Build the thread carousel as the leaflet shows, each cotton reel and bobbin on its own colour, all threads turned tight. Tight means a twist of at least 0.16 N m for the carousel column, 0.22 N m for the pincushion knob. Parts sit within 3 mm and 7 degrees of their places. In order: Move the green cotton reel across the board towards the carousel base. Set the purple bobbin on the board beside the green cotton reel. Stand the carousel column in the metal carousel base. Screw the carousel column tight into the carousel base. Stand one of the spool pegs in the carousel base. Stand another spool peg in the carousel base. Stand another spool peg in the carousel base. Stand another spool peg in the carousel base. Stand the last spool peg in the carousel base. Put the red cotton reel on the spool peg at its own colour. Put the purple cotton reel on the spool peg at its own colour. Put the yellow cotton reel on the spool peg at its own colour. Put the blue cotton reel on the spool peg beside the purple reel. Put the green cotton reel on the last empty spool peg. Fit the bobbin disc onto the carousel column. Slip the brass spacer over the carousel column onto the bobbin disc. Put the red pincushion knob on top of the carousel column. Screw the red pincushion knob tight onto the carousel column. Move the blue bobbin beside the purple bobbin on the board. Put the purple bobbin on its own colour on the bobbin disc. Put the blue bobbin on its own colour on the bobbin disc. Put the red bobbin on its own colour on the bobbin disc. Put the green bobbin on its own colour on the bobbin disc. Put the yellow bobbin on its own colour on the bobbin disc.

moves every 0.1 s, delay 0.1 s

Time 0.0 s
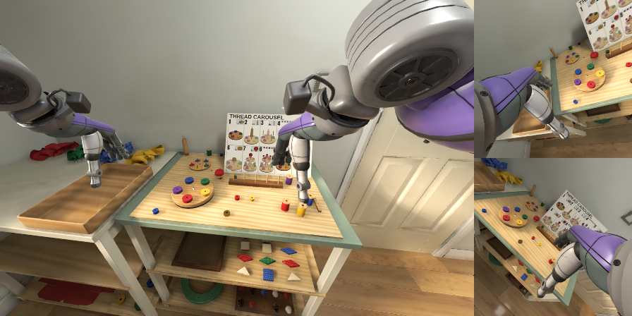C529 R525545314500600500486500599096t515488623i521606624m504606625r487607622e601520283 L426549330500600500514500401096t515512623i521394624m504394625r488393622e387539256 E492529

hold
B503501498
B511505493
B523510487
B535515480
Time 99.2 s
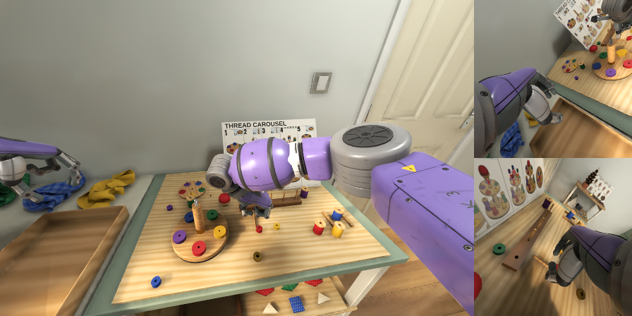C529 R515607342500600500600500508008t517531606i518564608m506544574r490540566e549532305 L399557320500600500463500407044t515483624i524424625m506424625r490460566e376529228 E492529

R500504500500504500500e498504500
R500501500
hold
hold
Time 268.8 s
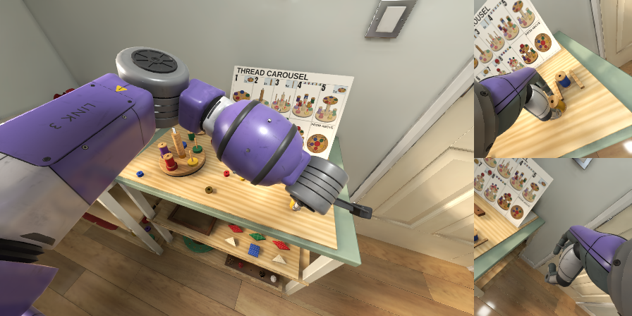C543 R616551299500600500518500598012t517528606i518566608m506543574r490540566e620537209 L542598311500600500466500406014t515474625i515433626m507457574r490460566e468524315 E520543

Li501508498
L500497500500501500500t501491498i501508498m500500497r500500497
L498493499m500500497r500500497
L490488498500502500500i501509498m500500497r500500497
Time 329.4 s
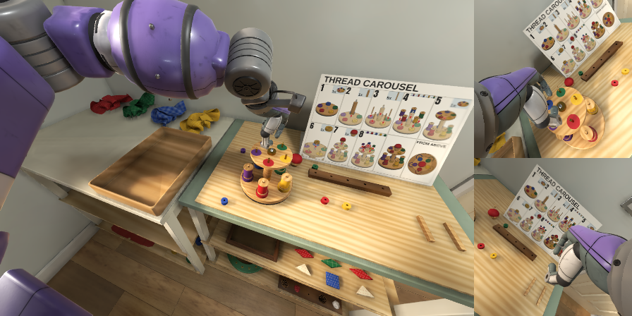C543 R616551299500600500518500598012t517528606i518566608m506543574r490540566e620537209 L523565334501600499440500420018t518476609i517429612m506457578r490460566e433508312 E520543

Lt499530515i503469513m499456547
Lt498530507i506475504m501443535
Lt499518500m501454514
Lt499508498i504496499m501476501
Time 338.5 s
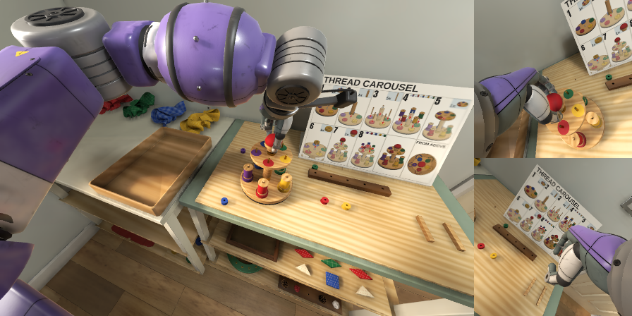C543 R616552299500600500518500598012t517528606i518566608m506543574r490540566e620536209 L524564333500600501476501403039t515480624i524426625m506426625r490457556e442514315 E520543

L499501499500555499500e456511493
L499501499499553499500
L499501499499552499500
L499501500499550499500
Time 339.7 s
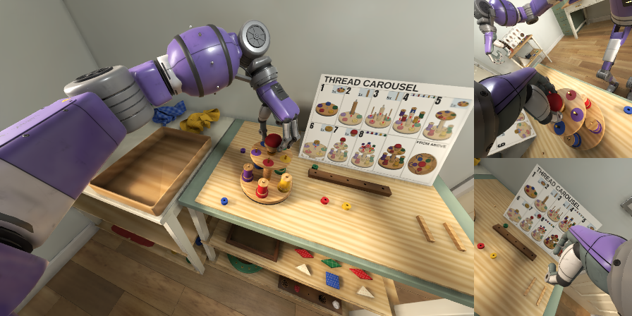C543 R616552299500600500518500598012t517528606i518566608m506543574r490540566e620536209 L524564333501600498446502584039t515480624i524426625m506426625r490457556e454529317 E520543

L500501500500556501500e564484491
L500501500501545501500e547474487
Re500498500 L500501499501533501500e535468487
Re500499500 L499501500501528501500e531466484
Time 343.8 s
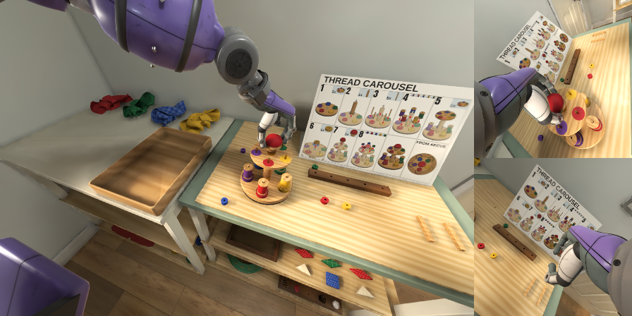C543 R616552299500600500518500598012t517528606i518566608m506543574r490540566e620537209 L524563334499600500413499451047t515484624i524422626m506422626r490460565e439483300 E520543

L500500500500465500500e510498500
L501500500500460500500e514504505
L501500500501455500500e518514513
L501500501501448500500e525524520
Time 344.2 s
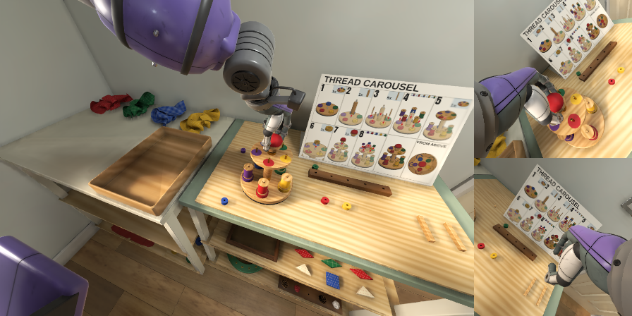C543 R616551299500600500518500598012t517528606i518566608m506543574r490540566e620537209 L524563333500600499448499414047t515484624i524422626m507422626r490460565e444485302 E520543

L500500501501442500500e534533523
L500500500500440500500e542537521
L500501500500440500500
L500502499499440501500t501499500e551511499
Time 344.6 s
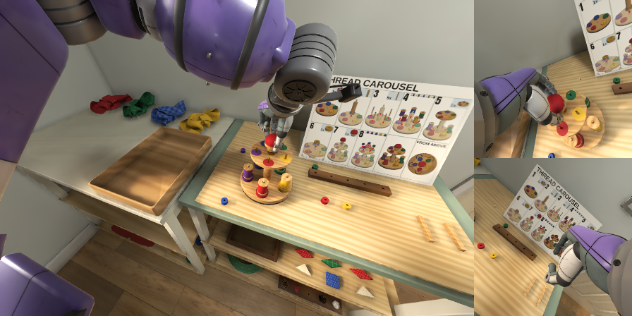C543 R616552299500600500518500598012t517528606i518566608m506543574r490540566e620537209 L524563334501600500517500402048t514485624i524422626m507422626r490460566e455495309 E520543

L500501499499441501500
L500500499499440501500e544511493
L499501499499440501500e540510491
L500501499500441501500e536510490
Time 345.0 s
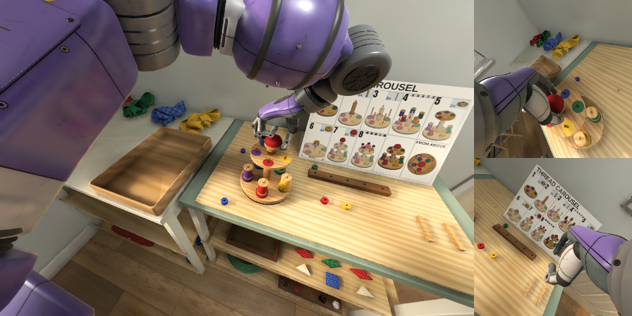C543 R616552299500600500518500598012t517528606i518566608m506543574r490540566e620537209 L524563334500600500592500460048t515485624i524422626m507422626r490460566e478501306 E520543

L501500499501446500500e528512493
L500500499500458500500t500498500e521505492
L499501500499468500500t500499500e523493485
L500499501500481500500e518490485
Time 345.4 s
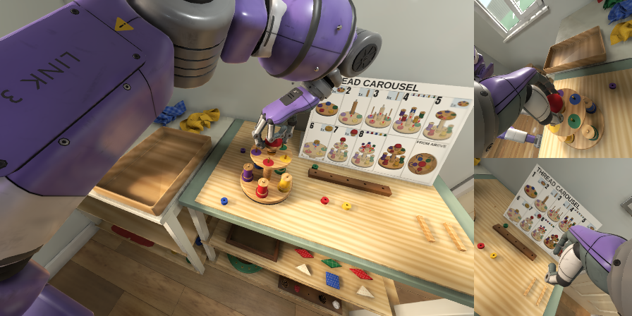C543 R616551299500600500518500598012t517528606i518566608m506543574r490540566e620536209 L524563333500600499595501530047t515484624i524422626m507422626r490460566e489502302 E520543

L501498500501492500500t500499500
hold
hold
hold
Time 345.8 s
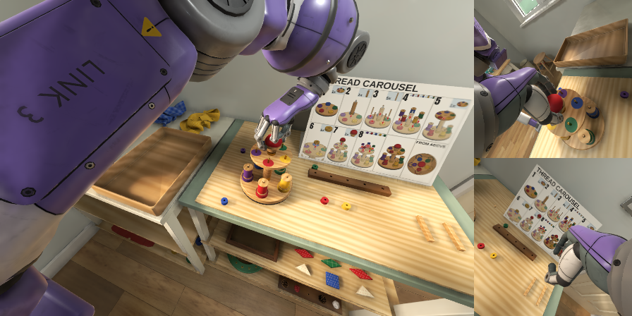C543 R616552299500600500518500598012t517528606i518566608m506543574r490540566e620537209 L524563333499600500591501542047t515484624i524422626m507422626r490460566e491501300 E520543

hold
hold
L501501499
hold
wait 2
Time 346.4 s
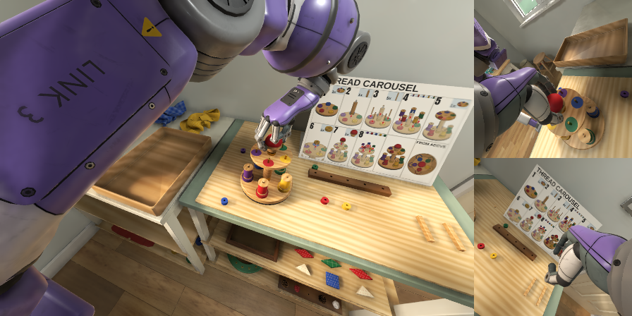C543 R616552299500600500518500598012t517528606i518566608m506543574r490540566e620537209 L524564333499600500591501541047t515484624i524422626m507422626r490460566e491502300 E520543

Lt500496500i500505500m500505500
Lt500495500
Lt501500500i500506500m500506500
Lt500498500i500502500m500501500
Lt500491499i499504499m500504499r500500499
Lt501483497i499507498m500506497r500500497
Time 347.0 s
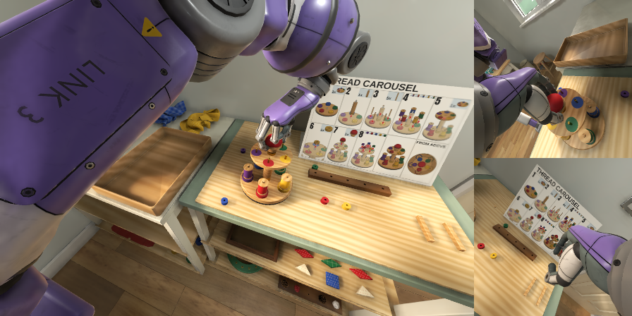C543 R616552299500600500518500598012t517528606i518566608m506543574r490540566e620537209 L524564333499600500591501541041t515483625i524427626m507426626r490460565e491502300 E520543

L500500500500506500500t501481496i499508498m500508497
L499500500500522500500r500500497e490494503
L499500500500538500500i499510499m499509498r500500497e480494509
L499499500500549500500e473492511
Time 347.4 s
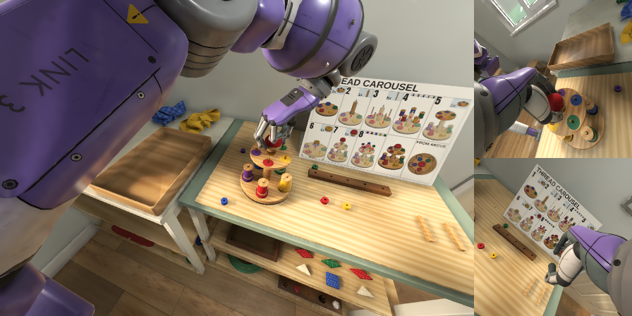C543 R616552299500600500518500598012t517528606i518566608m506543574r490540566e620537209 L524563333499600500599501513039t515481624i524427625m506427625r490460561e487500302 E520543

L500499500500556500500i499509498r500499497
L500500500500559500500
L500500500500558500500e461490509
L500500500499559500500r500499498e452500514
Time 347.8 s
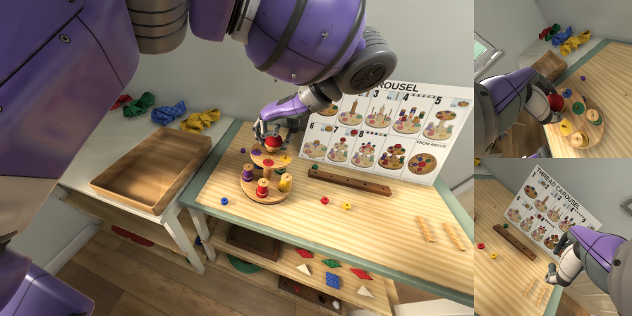C543 R616551299500600500518500598012t517528606i518566608m506543574r490540566e620537209 L524564333499600500576501435039t515481624i524427625m506427625r490459558e473494305 E520543

L500500500499558500500
L500500499500559500500
L500500499500559499500r500499499
L500500499499560499500e442512504
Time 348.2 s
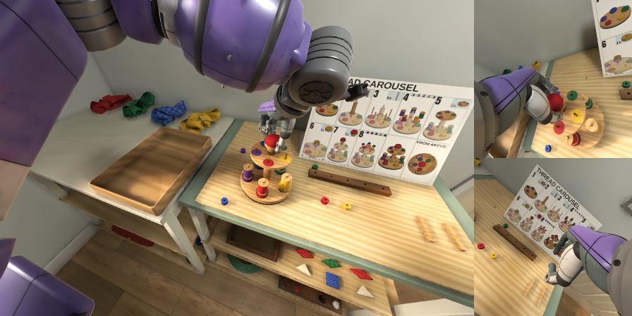C543 R616552299500600500518500598012t517528606i518566608m506543574r490540566e620537209 L524564333499600500500500400039t515481624i524427625m505427625r490458557e451496309 E520543

L500500499499557500500
L500500499499555500500e456518500
L500500499499553500500
L500500499499547499500
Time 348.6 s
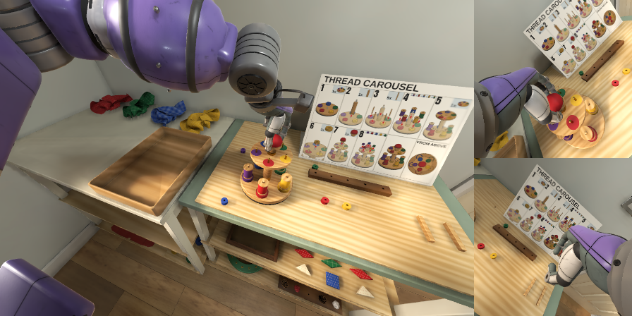C543 R616552299500600500518500598012t517528606i518566608m506543574r490540566e620537209 L524564333499600501428499431039t515481624i524426625m505427625r490457556e432503309 E520543

L500500500499544499500
L499500500499543500500e494518504
L500500500499542500500
L500500500499543500500
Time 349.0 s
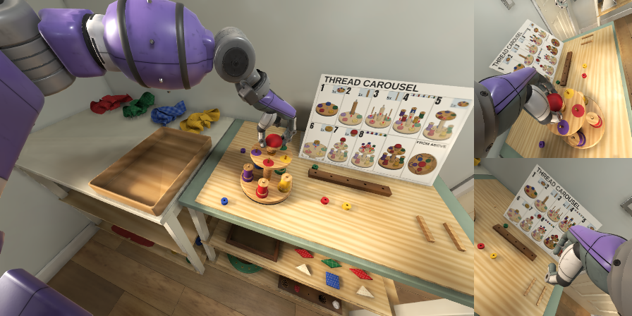C543 R616552299500600500518500598012t517528606i518566608m506543574r490540566e620537209 L524564333499600501401500487039t515481624i524427625m505427625r490457556e429512311 E520543

L500500500499548500500e521524511
L500500500499554501500
L500500499500557501500
L500500499500559500500e555511507
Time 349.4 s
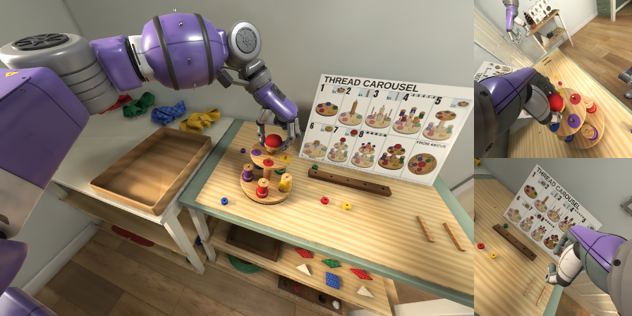C543 R616552299500600500518500598012t517528606i518566608m506543574r490540566e620537209 L524564333500600500418500558039t515481624i524427625m505427625r490457556e442521316 E520543

L500500500500560500500
L500500500500560501500e567500495
L500500499501553501500
L500500499501543501500t500483496m501509497e547492490
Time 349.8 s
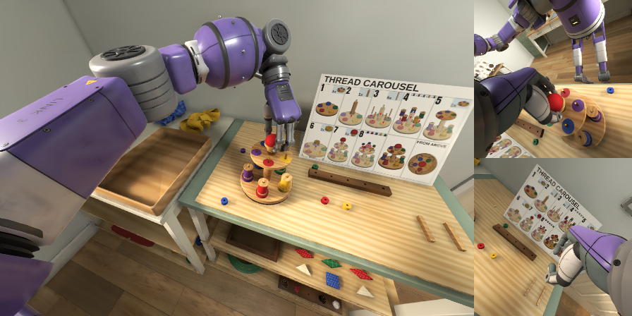C543 R616551299500600500518500598012t517528606i518566608m506543574r490540566e620537209 L524564333501600499488501599039t515481624i524427625m505427625r490457556e467522315 E520543

Re500502500 L500500499501535502500e537479487
Re500501501 L500500499501532502500e535469483
L500500500502531501500t500481497m500507498e535466480
L500499501502532500500e534472479
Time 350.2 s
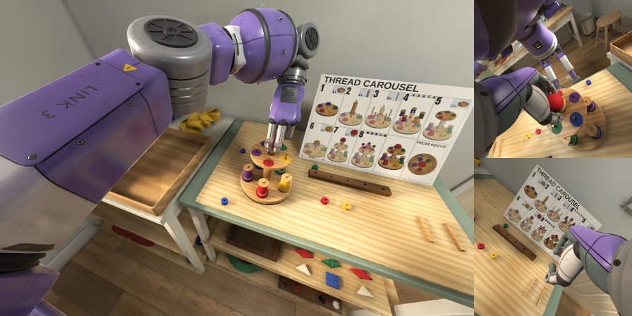C543 R616552299500600500518500598012t517528606i518566608m506543574r490540566e620537209 L524564332500600499535501594039t515483624i524428625m507429625r490457556e482512309 E520543

L499499501501526501500e525483482
L499499501501514501500
hold
hold
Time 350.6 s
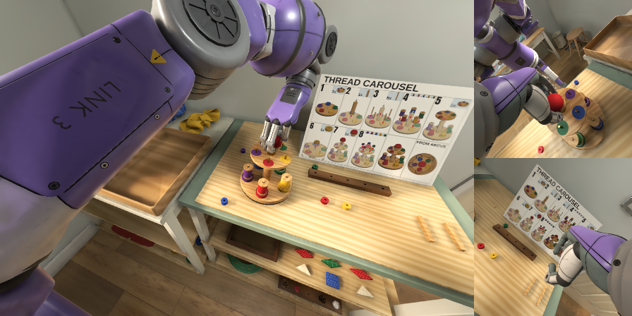C543 R616552299500600500518500598012t517528606i518566608m506543574r490540566e620537210 L524564333501600499556501583039t515482624i524428625m507428625r490457556e488508304 E520543

hold
Lt500490499i499504500m500504499
L500499500501499501500t501500500i501500500m500501500
L500500500500497500500t500501500i500499500m500499500
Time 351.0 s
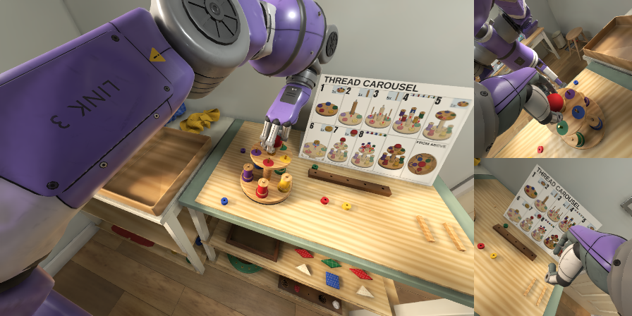C543 R616552299500600500518500598012t517528606i518566608m506543574r490540566e620537210 L524564333500600500556500583041t515483625i524427625m507427626r490457556e488508304 E520543

L500500500500493500500t500501500i500499500m500499500
L500500500500482500500t500502500i499498500m500498500e487506509
L500500500500470500500t500502500i500497500m500497500e475508514
L498501501500457500500t500502500e459509520
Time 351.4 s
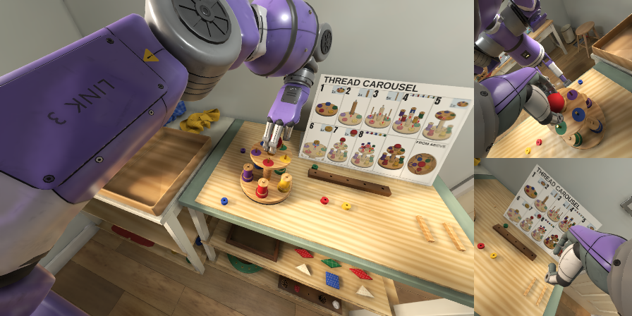C543 R616552299500600500518500598012t517528606i518566608m506543574r490540566e620537210 L524564333500600500540500592045t515485625i524425625m507425626r490457556e486509306 E520543

L499501501500447500500t500500499i500498500m500497500r500501503e444511522
L499500501500442500500t500499500r500501505e433511519
Re500497499 L500499500500440499500r500501505e428511513
L500499500500441499500r500501505
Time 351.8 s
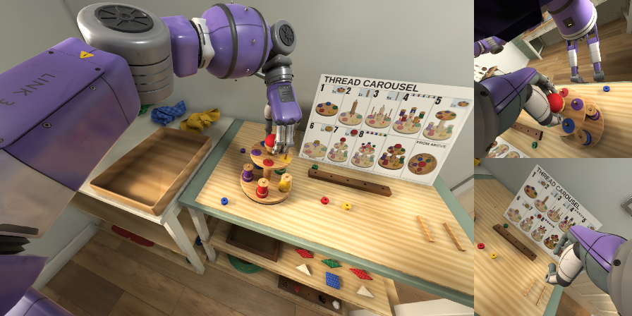C543 R616552299500600500518500598012t517528606i518566608m506543574r490540566e620537209 L524564333499600500455499589048t515485624i524423625m507422626r490458561e458514315 E520543

L500499500500441499500r500501505e439489496
L500500500500440499500
L500499500500442499500e459470484
L500500500500446499500
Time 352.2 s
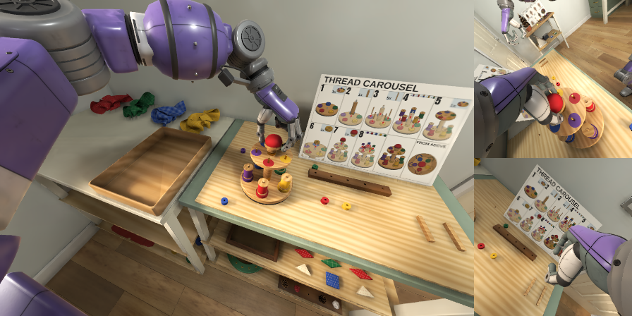C543 R616552299500600500518500598012t517528606i518566608m506543574r490540566e620537209 L524564333498600500403498525048t515485625i524423625m507422626r490459566e436506312 E520543

L500500499501452499500e490454478
L500500499501458499500
L499499500501465499500
L499500500500470500500e517465480
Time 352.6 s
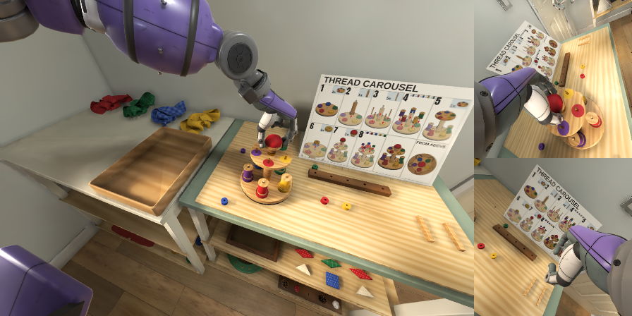C543 R616552299500600500518500598012t517528606i518566608m506543574r490540566e620537209 L524564333499600500407499464048t515485625i524423625m507422626r490459566e437487302 E520543

L499501500500472500500e511484490
L499501500500471500500e508494496
L500499500500466500500e509499501
L501499500501460500500e512506507
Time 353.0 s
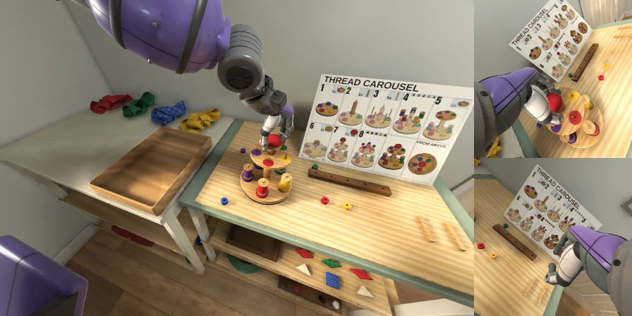C543 R616551299500600500518500598012t517528606i518566608m506543574r490540566e620537209 L524564333499600499431499428048t515485625i524423625m507422626r490459566e441483300 E520543

L501500501501454500500e517516514
L500501501501447500500e526526520
L500501501500442500500e535535524
L500500500500440500500e543533519
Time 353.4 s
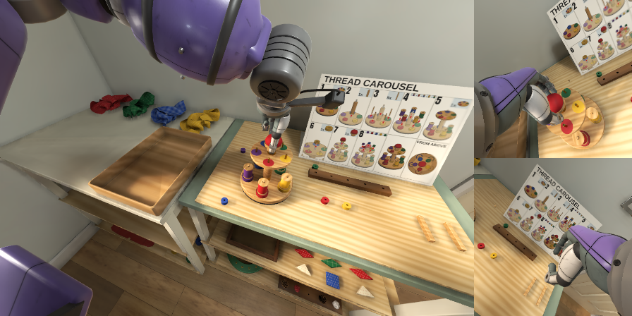C543 R616551299500600500518500598012t517528606i518566608m506543574r490540566e620537209 L524563333500600500497500400048t515485625i524423625m507422626r490459566e451492307 E520543

L500501499500440501500
L500502498500441501500e551511498
L500501498499440501500e549507493
L499501499499439501500
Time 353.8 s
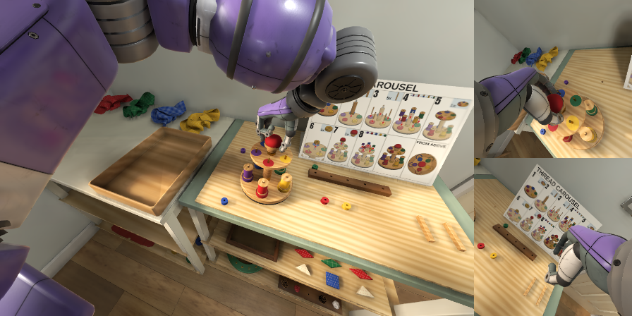C543 R616552299500600500518500598012t517528606i518566608m506543574r490540566e620537209 L524564333500600500574500433048t515485625i524423625m507422626r490459566e470498308 E520543

L499501499499440501500e539510491
L500501499500441500500
L501499499501445500500e527513494
L500501499500456501500e524503489
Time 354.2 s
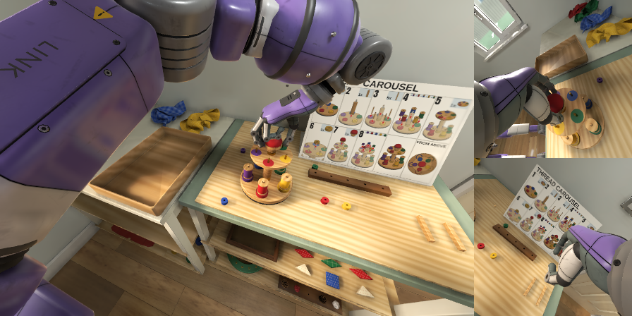C543 R616552299500600500518500598012t517528606i518566608m506543574r490540566e620537209 L524564333500600500599500512048t515485625i524423625m507422626r490459566e484504305 E520543

L500500500500468500500e525489482
L500499500500481499500e518488484
hold
L500500500
